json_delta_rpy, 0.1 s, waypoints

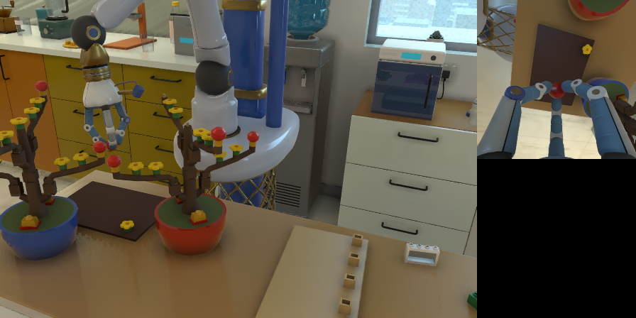R 430 -92 178, 4 15 -99, 97 -26 0, 19, tips 0 -16 146, 15 9 146, -16 9 146. Base. Camera 1198 559 585, -84 -35 -42, -39 92 1

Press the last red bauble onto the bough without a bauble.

{"arm": {"position": {"x": -11.0, "y": 23.2, "z": 48.8}, "rotation": {"roll": 12.0, "pitch": -4.5, "yaw": -0.4}, "grip": 0.03, "thumb": {"thumb_x": 0.0, "thumb_y": 10.0, "thumb_z": -4.9}, "index": {"index_x": -12.4, "index_y": -7.8, "index_z": -7.1}, "middle": {"middle_x": 14.4, "middle_y": -7.9, "middle_z": -7.7}}, "base": {"forward": 0.2, "left": -0.2, "turn_left": 0.0}}
